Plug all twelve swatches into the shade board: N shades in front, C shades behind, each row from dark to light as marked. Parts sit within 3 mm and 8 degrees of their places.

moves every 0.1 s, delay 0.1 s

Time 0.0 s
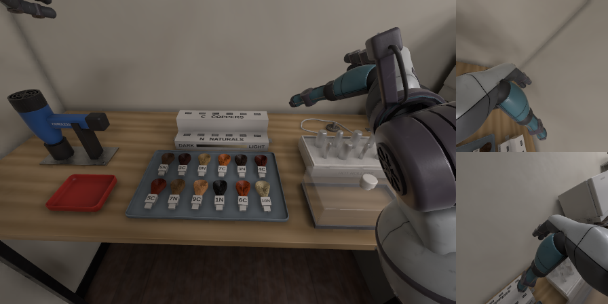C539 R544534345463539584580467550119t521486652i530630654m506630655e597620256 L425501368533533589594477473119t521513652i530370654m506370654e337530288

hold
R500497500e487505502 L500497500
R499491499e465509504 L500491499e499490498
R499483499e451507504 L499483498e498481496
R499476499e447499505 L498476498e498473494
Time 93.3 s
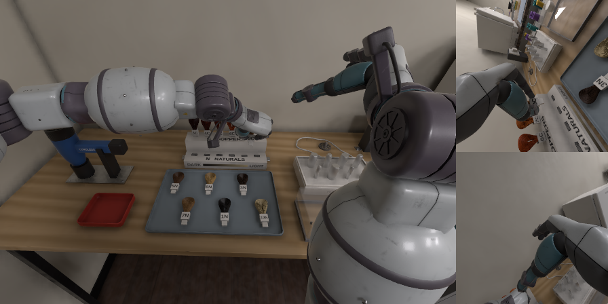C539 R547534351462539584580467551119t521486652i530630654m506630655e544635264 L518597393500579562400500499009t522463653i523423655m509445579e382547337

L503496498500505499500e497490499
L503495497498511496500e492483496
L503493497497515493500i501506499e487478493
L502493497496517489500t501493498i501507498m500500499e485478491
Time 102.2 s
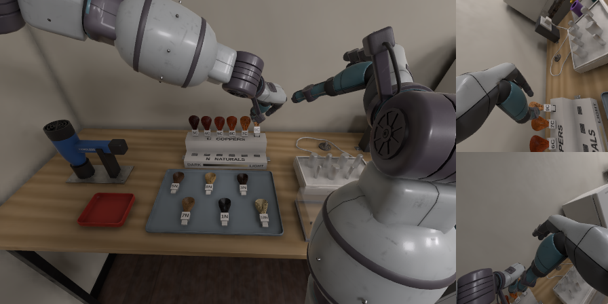C539 R547534351462539584580467551119t521486652i530630654m506630655e544635264 L528583407487587548415515450018t522469653i523415655m509446592e410496341

L501489508483479489500
L499494509483480489500
L498498512483480489500
L496500516484479489500
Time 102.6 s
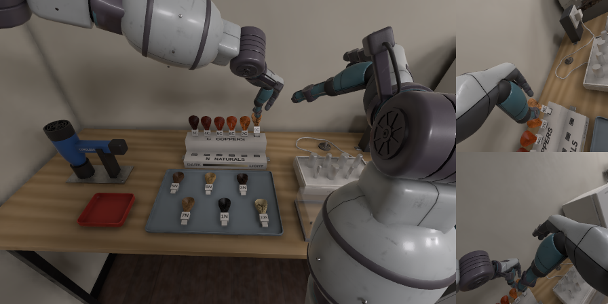C539 R547534351462539584580467550119t521486652i530630654m506630655e544635265 L528580410492597521436511424018t522469653i523415655m509446592e412494341

L495502520484479489500
L493504522483480489500
L492504524483480489500
L491504525483479489500e502517507
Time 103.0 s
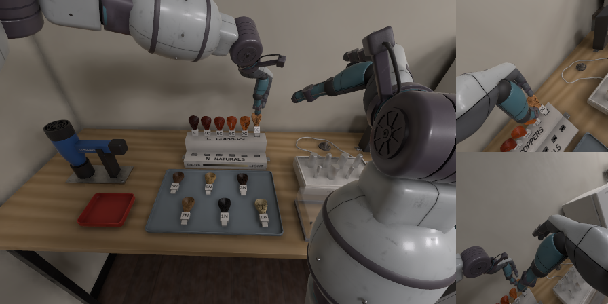C539 R547534351463539584580467550119t521486652i530630654m506630655e544635265 L526581417506600496463498407018t522469653i523415655m509446592e413498343

L491505525484480490500e501517506
L491506523485481490500e502516506
L493506519487483491500e502514505
L494505515490487493500e501513504
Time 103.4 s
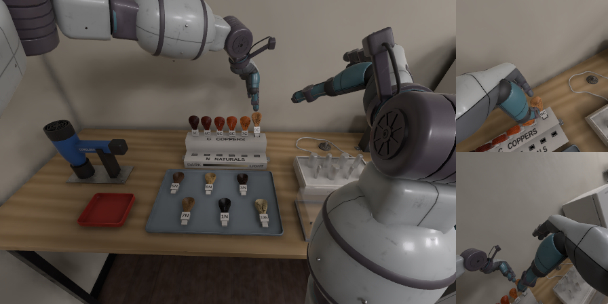C539 R547534351463539584580467551119t521486652i530630654m506630655e544635264 L524583426525594477489479403018t522469653i523415655m509446592e414505345

L496506511494491496500
L498506508497495498500
L500506505499498499500
L500505503
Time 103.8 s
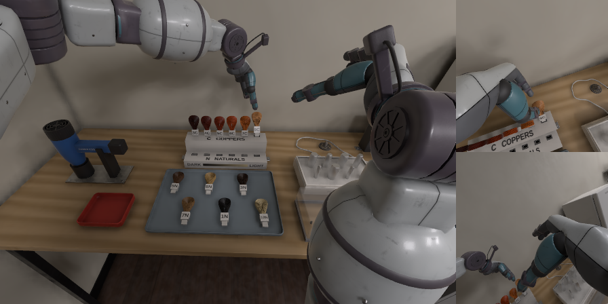C539 R547534351462539584580467551119t521486652i530630654m506630655e544635265 L522585430534590472499471404018t522469653i523415655m509446592e415509347

L501503502500500500500
hold
hold
hold
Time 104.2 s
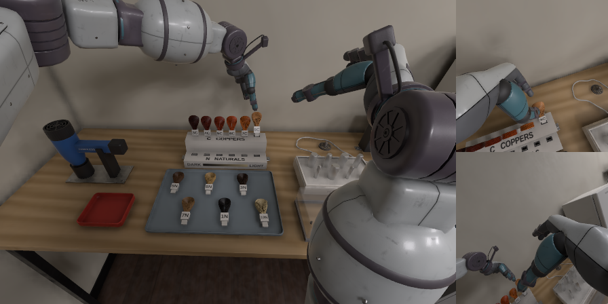C539 R547534351462539584580467551119t521486652i530630654m506630655e544635265 L523586431534590472499471404018t522469653i523415655m509446592e416510347

L500503498
L501506497t500497500i500503500m500500499
L502509496t500499500i500501500m500500501
L503510496t500499500m500500501
L504511495t500496499i501504499m500500499
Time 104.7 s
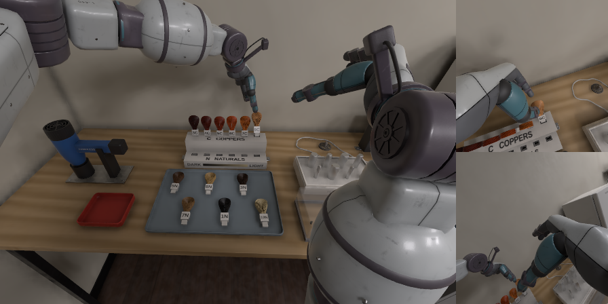C539 R547534351462539584580467551119t521486652i530630654m506630655e544635265 L523588430534590472499471404016t522467653i523416655m509446592e416510347

L504510495t499500500i500501500m499500500
L504508496t500497500i500503500m500500498
L503507497t500496499i500504499m500500496
L502505498t500502501i500499501m500500501
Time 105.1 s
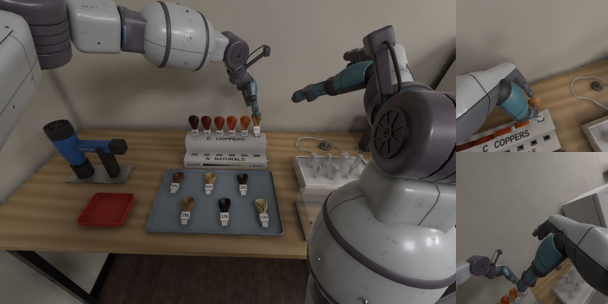C539 R547534351462539584580467551119t521486652i530630654m506630655e544635265 L525592428534590472499471404014t521466653i523418654m508446592e417511348

L501503499t500503501
hold
Li500499500
hold
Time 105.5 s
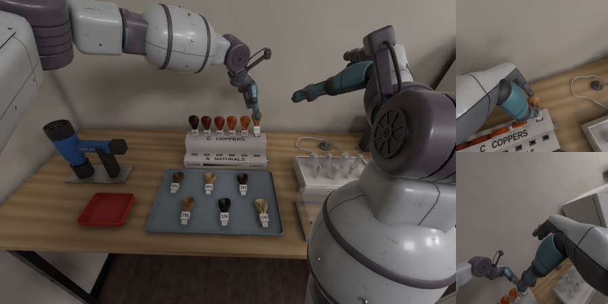C539 R547534351462539584580467551119t521486652i530630654m506630655e544635265 L525594427534590472499471404015t521467653i523417655m509446593e417511348

hold
Lt500498500i500503500
Lt500494500i500506500
Lt500496499i500505499m500500499
Lt500499500i500502500m500499500
Li500501500
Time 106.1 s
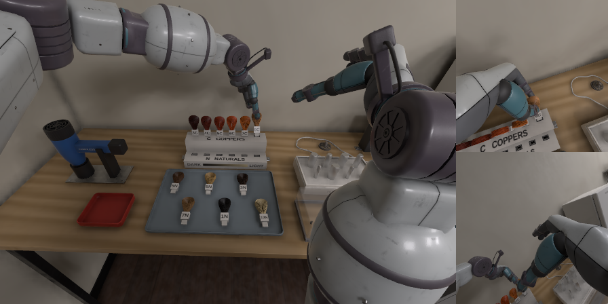C539 R547534351462539584580467551119t521486652i530630654m506630655e544635265 L525594427534590472499471404009t522463653i523422655m509446592e417511348

L500500499t500497499i501504499m500500499
L500499498501500500500t500499500i500501500m500501500
L500498497503500500500t500499500i500501500
L500497495504500500500t500497499i500504499m500500499
L500497493505500500500t500499500i500499500m500499500
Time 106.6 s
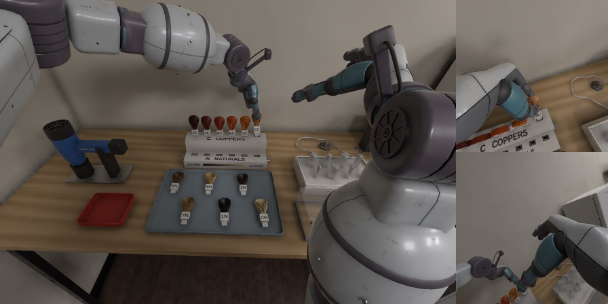C539 R547534351462539584580467551119t521486652i530630654m506630655e544635265 L525593426534591475499474404007t522462653i524424655m509446593e416510348

L500496492505500500500
L499496491506500500500m500500501
L500497491506500499500
L500497491506500499500
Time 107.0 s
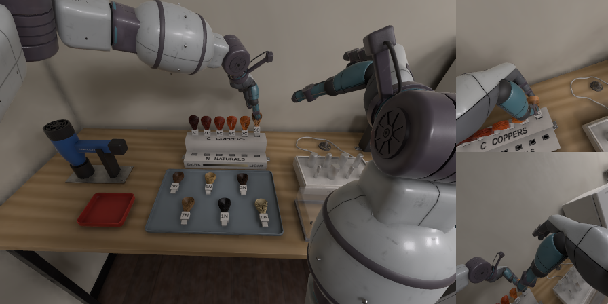C539 R547534351462539584580467551119t521486652i530630654m506630655e544635265 L525592423534592482499482402007t522461653i524423655m509445593e413507346

L500498491506500500500
L501498490506500500500
L501498490506500500500
L500499490505500500500
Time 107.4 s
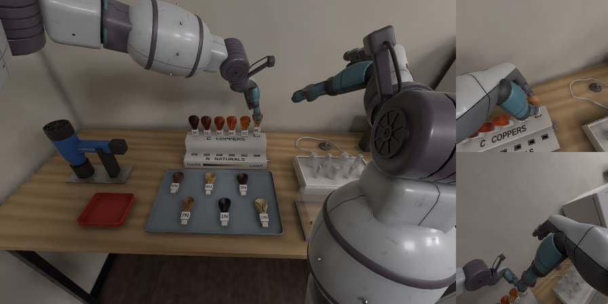C539 R547534351462539584580467551119t521486652i530630654m506630655e544635265 L526591420534593491499491400007t522461653i524423655m509446593e410504344

L499499491505501500500
L500499492505501500500
L500500493505500500500
L500501495
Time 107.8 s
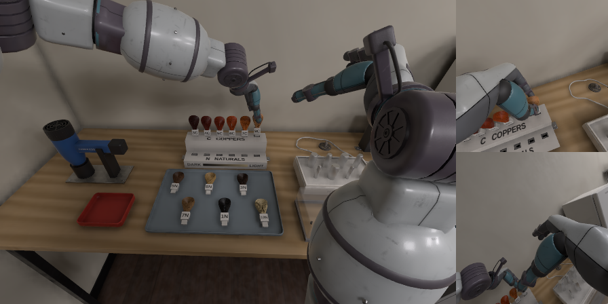C539 R547534351462539584580467551119t521486652i530630654m506630655e544635265 L526590416534594498498498400007t522461653i524423655m509446593e408503343

L500501498501500500500
L500500499
hold
L500500500
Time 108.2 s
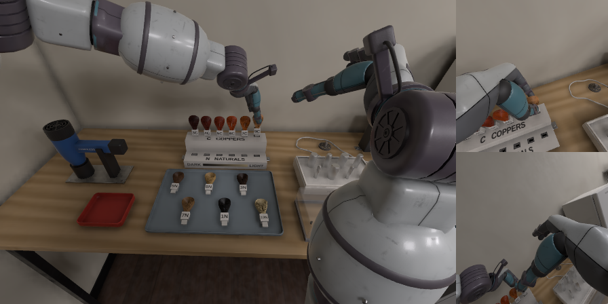C539 R547534351462539584580467551119t521486652i530630654m506630655e544635265 L525590416534594500498500400007t522461653i524423655m509446593e407503343

hold
Lt500499500i500501500
Lt500496500i501504500
L500500501t500496500
Lt499496500i500505500
Lt500496500i500504500
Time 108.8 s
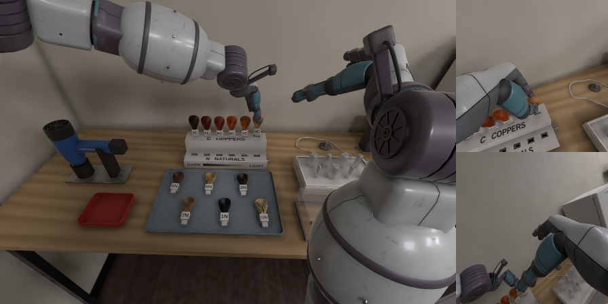C539 R547534351462539584580467551119t521486652i530630654m506630655e544635265 L526590416534594500498500400002t522458653i524426655m509446593e407503343

hold
Lt500498499i500503499
L501501500t500494497i501508497m500500497
L501502500t501489496i502512495m500501496
L501503500t501488496i502511496m500500496
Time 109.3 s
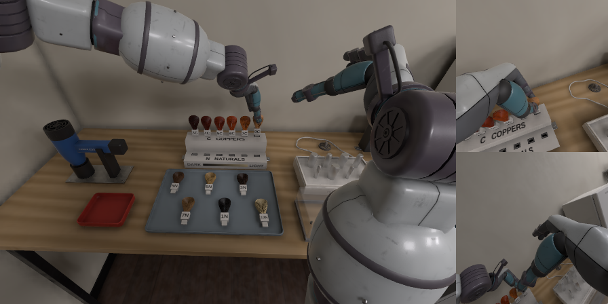C539 R547534351462539584580467551119t521486652i530630654m506630655e544635265 L526591416534594500498500400000t521456653i524428655m509446592e407503343

L501505500m500500496
L500506500m500500496
L500508500t501489497m500500496
L500507500m500500496
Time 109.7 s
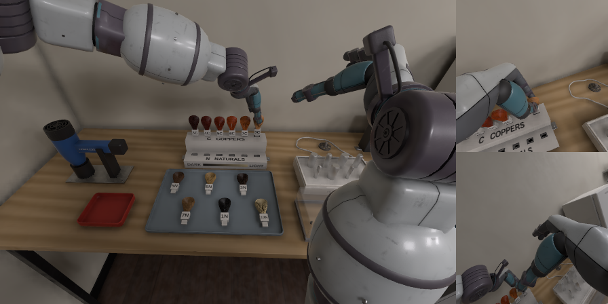C539 R547534351462539584580467551119t521486652i530630654m506630655e544635265 L526592416534594500498500400000t522456652i525429654m509446586e408503343

L500507500500500500500
L500506500m500500496
hold
L500504501
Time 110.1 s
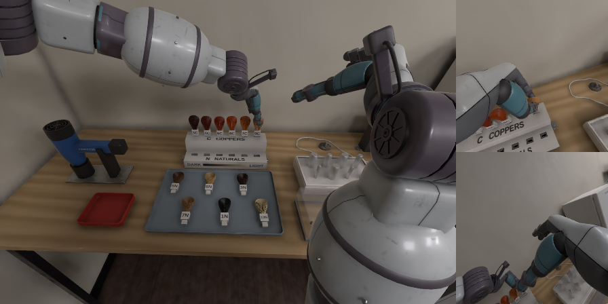C539 R547534351462539584580467551119t521486652i530630654m506630655e544635265 L526593416534594500498501400000t522456652i525429654m509446582e408504344

Lm500499498
hold
L500503500
Lt501492498i501508498
L500502500t500497499i500503499
L500501500t500501500i500500499
L500499500i500499500
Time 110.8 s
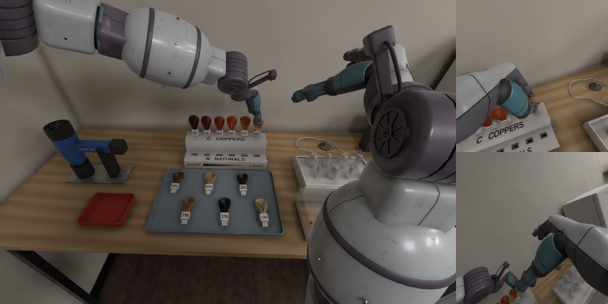C539 R547534351462539584580467551119t521486652i530630654m506630655e544635265 L526594416534594500498500400000t522456652i524429655m509445579e408504344

L500498500t500501500
L499497500t500501500i500499500
L498497501t500503500i500498500
L494498501t500507500i499492500m500502504
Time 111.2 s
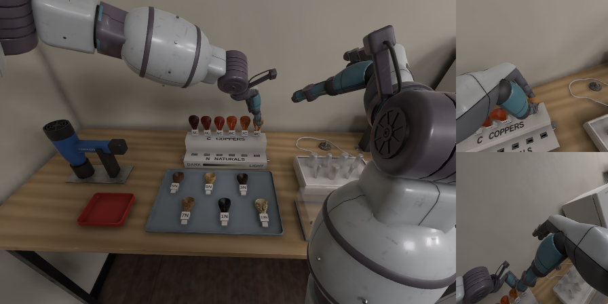C539 R547534351462539584580467551119t521486652i530630654m506630655e544635265 L526593416534594500498500400002t521458653i524427655m509445579e408504343

L490499501t500508500i499491500m500500505
L485499502i499493500m500503507
L481499503m500500508
L480501502
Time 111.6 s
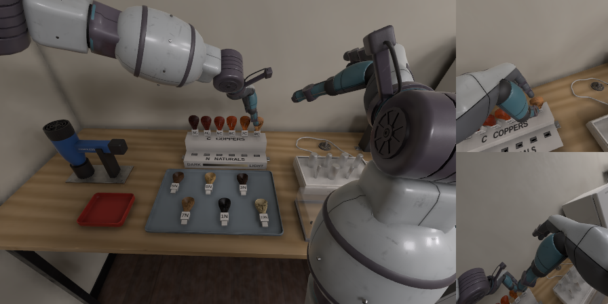C539 R547534351462539584580467551119t521486652i530630654m506630655e544635265 L522592416534594500498500400013t521466653i523418654m509446584e405504342

L482502501m500498504
L487502501m500500503
L493502501m500500503
L497501501
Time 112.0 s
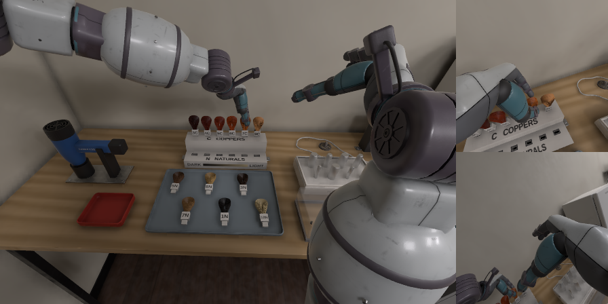C539 R547534351462539584580467551119t521486652i530630654m506630655e544635265 L515593417534594500498500400015t521466653i523417654m509446591e399505340

hold
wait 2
Lt500498501i500502501
Lt500497501i500504501
Lt500496500i500505500
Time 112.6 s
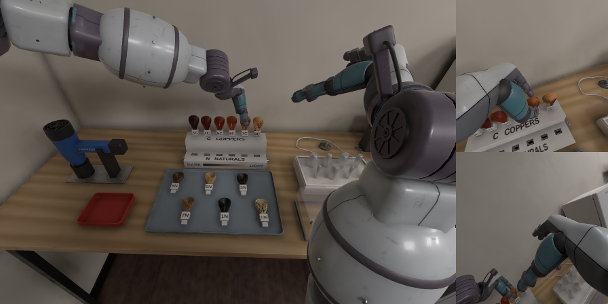C539 R547534351462539584580467551119t521486652i530630654m506630655e544635265 L514593417534594500498500400014t521466653i523417655m509446593e398505340

Lt500495500i501507500
Lt500495500i501507500
Lt500496500i501506500
Lt500496500i501507500
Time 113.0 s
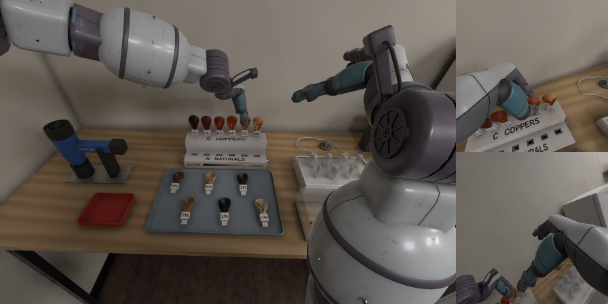C539 R547534351462539584580467551119t521486652i530630654m506630655e544635265 L514593417534594500498500400005t521461653i524425656m509446593e398505340

Lt500495500i501507500
Lt500498500i500504500
Lt500495498i501506497m500500499
L500501500t501490497i502510496m500500496
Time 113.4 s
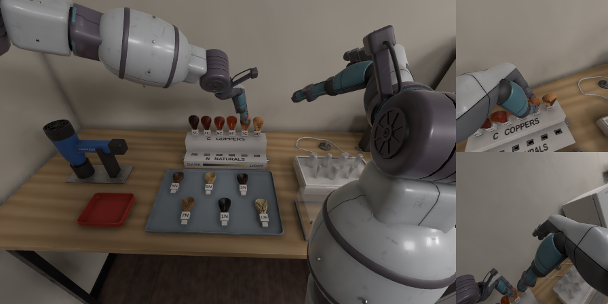C539 R547534351462539584580467551119t521486652i530630654m506630655e544635265 L514593417534594500498500400000t521458654i524430656m509446593e398505340

Lt501486496i502513495
Lt501487496m500500496
Lt501487496i502514495m500500496
Lm500500496
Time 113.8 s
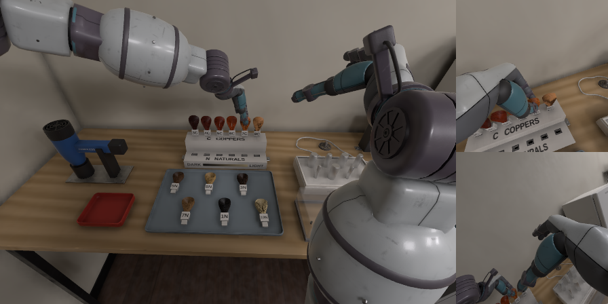C539 R547534351462539584580467551119t521486652i530630654m506630655e544635265 L514593417534594500498500400000t521457653i524431655m509446589e398505340

Lm500500496
hold
Lm500500496
L500500500
